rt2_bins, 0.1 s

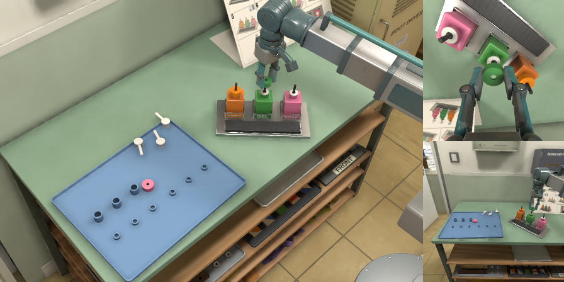R 664 133 149, 0 0 -100, 14 99 0, 31. Base. Camera -8 992 1184, 46 -44 -77, -68 -73 1

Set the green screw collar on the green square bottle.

0 128 128 125 128 128 128 198 128 128 128
